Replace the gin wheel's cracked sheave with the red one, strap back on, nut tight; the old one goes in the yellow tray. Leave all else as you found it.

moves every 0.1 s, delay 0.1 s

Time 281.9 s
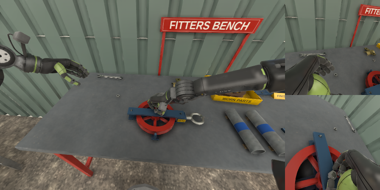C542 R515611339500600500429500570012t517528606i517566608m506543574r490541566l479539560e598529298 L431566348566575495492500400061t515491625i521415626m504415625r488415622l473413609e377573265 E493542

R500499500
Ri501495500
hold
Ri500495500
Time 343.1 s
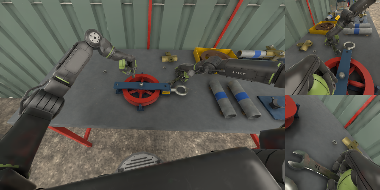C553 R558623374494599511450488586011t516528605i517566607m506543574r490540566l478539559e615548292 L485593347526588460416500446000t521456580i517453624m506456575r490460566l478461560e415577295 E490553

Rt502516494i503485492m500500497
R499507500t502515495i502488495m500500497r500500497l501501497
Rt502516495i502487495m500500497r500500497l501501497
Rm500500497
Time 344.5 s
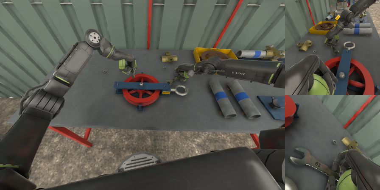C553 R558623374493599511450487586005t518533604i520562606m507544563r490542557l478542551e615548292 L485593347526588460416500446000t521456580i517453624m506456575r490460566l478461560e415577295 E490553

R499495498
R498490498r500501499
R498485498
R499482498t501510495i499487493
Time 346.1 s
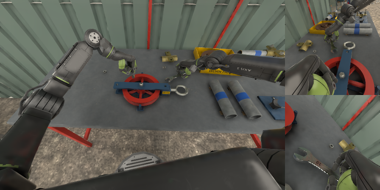C553 R558615373494599510450488586004t518535604i519562609m507545563r490543556l478542551e616546288 L485593346526588460416500446000t521456580i517453624m506456575r490460566l478461560e414577294 E490553

R499476498500502500500t501512495
R500474497500502500500t501511496i503483488
R500473498500502499500
R499473499500502499500t500510496e501491497
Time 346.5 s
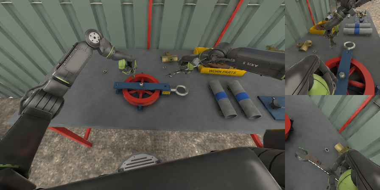C553 R558606373494599511453488587004t519535605i518562609m507545563r490543556l478542551e617545287 L485593346526588460416500446000t521456580i517453624m506456575r490460566l478461560e414577294 E490553

R498475499e500490498
R497478497500501500500t500509497i504484489
R488485493500502499500
R476491488501503497500t499509497
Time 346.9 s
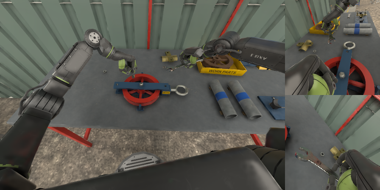C553 R557596373495599511455488588004t518535605i518562609m507545563r490543556l478542551e617541286 L485593346526588460416500446000t521456580i517453624m506456575r490460566l478461560e414577294 E490553

R463493483502504495500
R455492479502504494500
R450491477502504494500
R451492477503505494500
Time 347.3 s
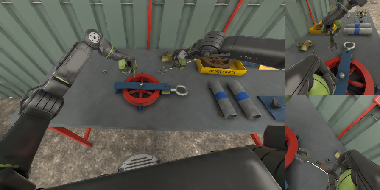C553 R541593366502599513459489590004t518535605i518562609m507545563r490543556l478542551e613538291 L485593346526588460416500446000t521456580i517453624m506456575r490460566l478461560e414577294 E490553

R458496480502504495500
R468500485502503496500e473488522
R481508491501503497500t499508497i504484488
R492513495501502498500
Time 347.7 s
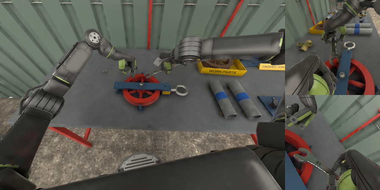C553 R525593359510598517463488592004t518535605i518562609m507545563r490543556l478542551e603532301 L486593346526588460416500446000t521456580i517453624m506456575r490460566l478461560e415577294 E490553

R498510498500501499500
R500503499
Rt499512495
Rt499514493
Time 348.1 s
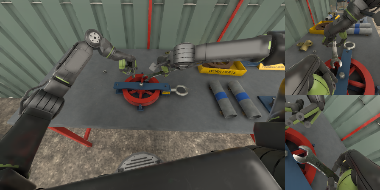C553 R524597358511598517464489593007t517530609i518559606m507545563r490543556l478542551e599533304 L486593346526588460416500446000t521456580i517453624m506456575r490460566l478461560e415577294 E490553

R499498498t499513493i502491495 L499501498
R499499497497501497500t499510494i501494498m500499501r500500501l500500501 L499508495
R499501496493502495500t500507495i500498500m500499503r500499502l500499502 L499516492
R497502496490502495500t500506495i500499501m500499504r500499504l501499503 L499518493
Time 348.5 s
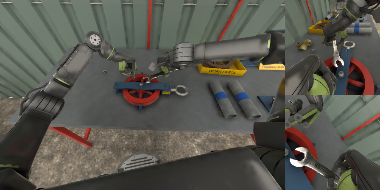C553 R524597357514598513465492593007t516530609i519558605m507545563r490543556l478542551e599532304 L485596345525588460416500446000t521456580i517453624m506456575r490460566l478461560e414578293 E490553

R498502496490502495500m500499505r500499504l501499503 L499516495
R499502496491502494500 L500513497
R499504496492502495500 L500511498
R499506497495501497500i501494497l500500501 L500506499
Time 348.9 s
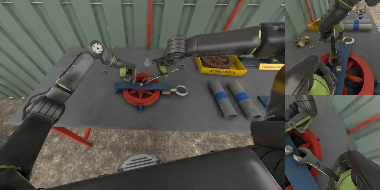C553 R524600356523597497469510594006t517532607i518562608m507543569r490541561l479540555e592530308 L486603344526588460416500446000t521456580i517453624m506456575r490460566l478461560e414583291 E490553

R499508497 L499502499
R500509498t500506497i501493496
R499509499 L499501499500500501500
R499505499t500507497i501492496m500501499r500500499l501500499
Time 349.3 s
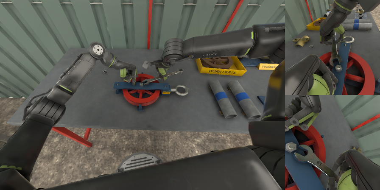C553 R524603355524597496469512594006t517532607i518561607m507543569r490541561l478540555e591531309 L486604344526588460415501447000t521456580i517453624m506456575r490460566l478461560e414584291 E490553

R499501499t501508496i502491495
Li499497501
Rt501510495i502490495m500500499r500500499l500500499
hold
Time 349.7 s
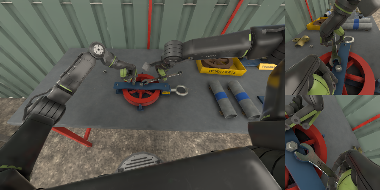C553 R524605355524597496469512594006t517531607i518561607m507544568r490541560l479540554e591532310 L486604344525588460415500447000t521456580i517453624m506456575r490460566l478461560e414583291 E490553

L499506499
Rt500512494i502489494m500500499r500501499 L499510499i499497501
L498515498
Rt500513493i502488493m500500498r500501499l500501499 L497519498i499494502
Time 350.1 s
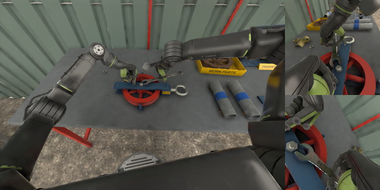C553 R524604355523597496469511594006t517531607i518561607m507544566r490542559l478540554e591532310 L486604345526588461416502446000t521456580i518456623m506456575r490460566l478461560e414584291 E490553

L497520497
Rt501514493i503487493r500500498l500501499 L496520497
Li498491503
Rt501515492i502486492m500501499l500500499 L495521496i498490503
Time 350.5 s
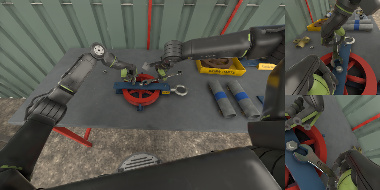C553 R524605356523597496469511594006t517532607i520561608m507544565r490542558l478541553e591532311 L486604346527588461416502446000t521456580i518458622m506456575r490460566l478461560e414584292 E490553

Li498489504
Ri500485490m500501498r499501499l500500499
Li497486504
hold
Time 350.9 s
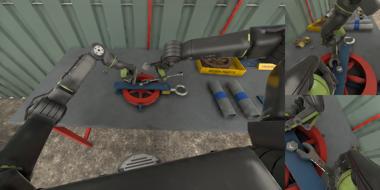C553 R524604356524597496469511594006t517533606i518561608m507545563r490543557l478541552e591532311 L486604346527588462416503446000t521456580i518457623m506456575r490460566l478461560e414584292 E490553

Li497487504
hold
Li497486505
hold
R499499501500498500500
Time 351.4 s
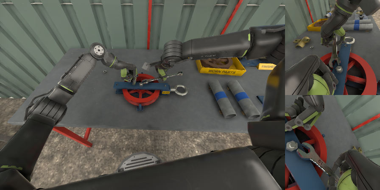C553 R524604356523597496469511594006t517533606i518561608m507545563r489543556l478541551e591532311 L486604346527588462416502446000t521456580i518457623m506456575r490460566l478461560e414584292 E490553

R499499501500496500500 Li497485504
R499499501500496500500 L496521497i496483505
R499499501499497499500t501513494r500500499 Li496482505
R499500501499497499500 Li496483504
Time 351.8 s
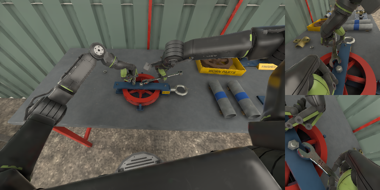C553 R524604356524597497464512593006t517533606i518561608m507545563r489543556l478541551e592532310 L486604346527588461416502447000t521456580i518457623m506456575r490460566l478461560e414584292 E490553

R499500502500497500500 Li496480505
R499500502500497500500 Li496482505
R499499501500498500500 Li496480505
Li496481505
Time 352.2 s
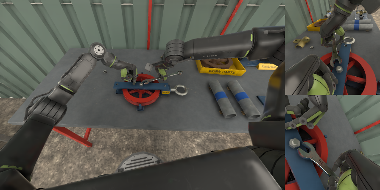C553 R524604357524597498460512591006t517533606i518561608m507545563r490543556l478541551e592533310 L486604346527588461416502446000t521456580i518456623m506456575r490460566l478461560e414584292 E490553

hold
Li496478504
Li496479504
Li496479504
R499500502 Li496478504
R499501503
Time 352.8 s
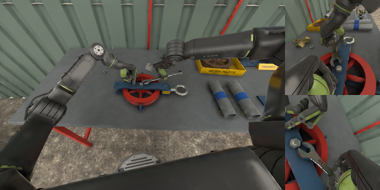C553 R524604357524597498460512591006t517533606i518561608m507545563r490543556l478541551e593533310 L486604346527588461415502447000t521456580i518456623m506456575r490460566l478461560e414584292 E490553

Li496478504
Li496477504
hold
Li495476505
R500500501501500500500
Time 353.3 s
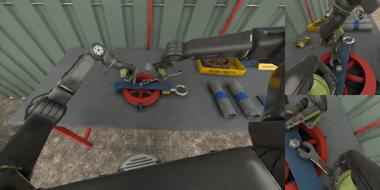C553 R524605357524597498460512591006t517533606i518561608m507545563r490543556l478541551e592533310 L486604346527588461415502447000t521456580i518455623m506456575r490460566l478461560e414584292 E490553

R500501498506500503500 Li495474505
R500502495510499505500t500512494 Li495477505
R499502496509499505500
R497502498505500504500
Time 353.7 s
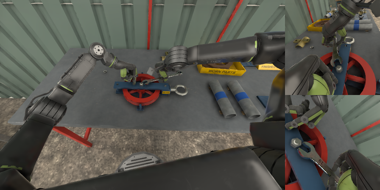C553 R524605356519598508459501591006t517533606i518561608m507545563r490543556l478541551e595534309 L486604346527588462416502447000t521456580i518455623m506456575r490460566l478461560e414584292 E490553

R496500500500500500500e498497501
R495499500497499498500e493493503
R495499500499499499500 Li495477505
R496500499502500501500 Li495478505
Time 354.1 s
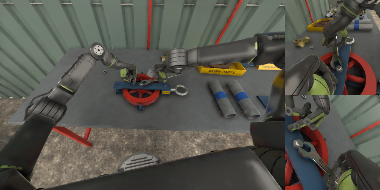C553 R523605355518598509459500591006t517533606i518561608m507545563r490543556l478541551e595534308 L486604346527588461416502446000t521456580i518455623m506456575r490460566l478461560e414584292 E490553

R496501499505500503500
R496501499506500504500 Li495477505
R495500499501499501500 Li495478505
R494498498497499498500
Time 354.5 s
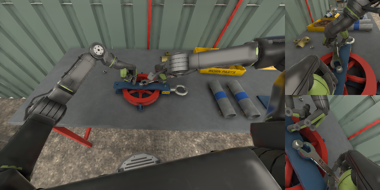C553 R522606355515598513460494591006t517533606i518561608m507545563r490543556l478541551e596536308 L486604346527588461416502446000t521456580i518455622m506456575r490460566l478461560e414584292 E490553

Li496480506
Li495479506
Li496482506
Li496483505
R497499500 Li496484505
R501500501504499502500 Li497485505
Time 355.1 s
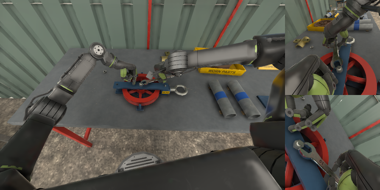C553 R522606355516598512460496591006t516532607i518561608m507545563r490543556l478541551e595535308 L486604346527588461416502446000t521456580i518456622m506456575r490460566l478461560e414584292 E490553

R505500503507499504500
R504501503506499504500 L496521496i497487504
R500501502505499503500 Li497489503
R497501500505499502500
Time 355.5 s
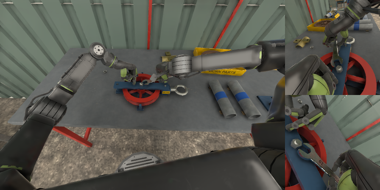C553 R524606356511598519459488590006t516532607i518561608m507545563r490543556l478541551e600538306 L486604346527588462416502446000t521456580i518456623m506456575r490460566l478461560e414584292 E490553

R496500499504500502500 Li497488504
R495499499500500500500 Li497488504
R495499499497500498500
R496498499499500499500 Li497489504
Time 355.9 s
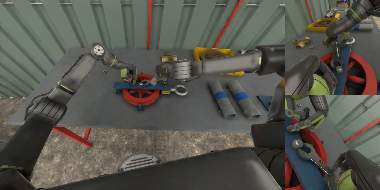C553 R522606356509597523458483589006t516532607i518561608m507545563r490543556l478541551e600539306 L486604346527588462416502446000t521456580i518457622m506456575r490460566l478461560e414584292 E490553

R498499498502500501500
R498501497505500503500 Li498490504
R497501497506500504500 Li498491503
R496500498502499501500 Li498492503
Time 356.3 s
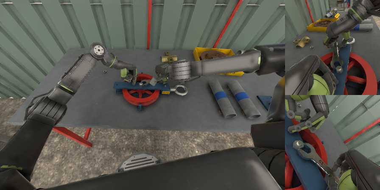C553 R522606355508597525459480589006t516532606i518561608m507545563r490543556l478541551e600540306 L486604346527588461416502446000t521456580i518457622m506456575r490460566l478461560e414584292 E490553

R496499499497499498500
R497498500
L495521496
Li498493503
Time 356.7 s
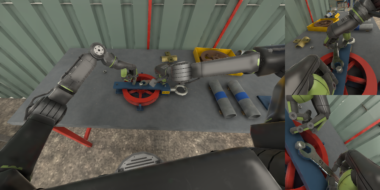C553 R521606355507597525458480589006t516532607i518561608m507545563r490543556l478541551e600540306 L486604346527588461416502446000t521456580i518458622m506456575r490460566l478461560e414584292 E490553

R498499500 Li498494503
L494521495i499495503
R497500500500499499500
R496500500500498499500
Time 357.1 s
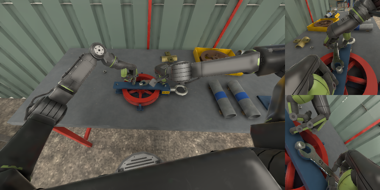C553 R521606355507597525458480589006t516532607i518561608m507545563r490543556l478541551e599540306 L486604346527588462416502446000t521456580i518459622m506456575r490460566l478461560e414584292 E490553

R494499500500498500500 Li498493502
R494499499499498500500 Li498492502
R494499496499500500500
R495499495500503500500 Li498491503
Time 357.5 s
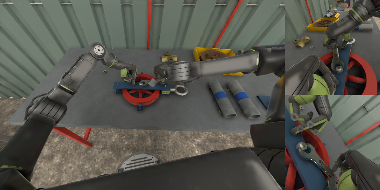C553 R520607355507597525456481588006t516532607i518561608m507545563r490543556l478541551e599540306 L486604346527588461416502446000t521457581i518459622m506456575r490460566l478461560e414584292 E490553

R495499494500505499500 Li498490503
R496500495500504499500 Li498489503
R496500498500500500500e496497502 Li497489503
R496500501500497500500 Li497488503
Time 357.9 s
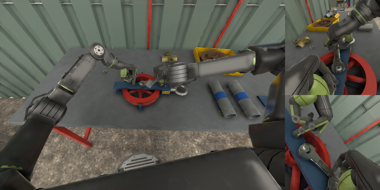C553 R519606352508597524461481590006t516532607i518561608m507545563r490543556l478541551e597539308 L486604346527588461416502447000t521458581i518458622m506456575r490460566l478461560e414584292 E490553

R497499502500496500500 Li497487504
R499499502 Li497486504
Li497486504
R499500500500501499500 Li497486504
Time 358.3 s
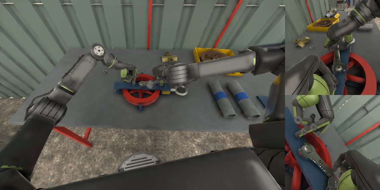C553 R518607353507597525458480588006t516532607i518561608m507545563r490543556l478541551e598540308 L486605346527588462416502447000t521457581i518457623m506456575r490460566l478461560e414584292 E490553

R499500500 Li497485504
Li496484504
Li496483504
hold
R500499500499501500500 Li496482505
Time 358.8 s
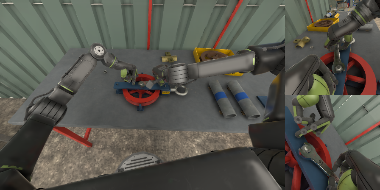C553 R518607353508597525458480589006t516532607i518561608m507545563r490543556l478541551e597539308 L486605346527588462416502447000t521457581i518457623m506456575r490460566l478461560e414584292 E490553

R500499498499504500500 Li496481505
R501499495500507500500
R501499493500509499500 Li495478505
R501499493500509499500
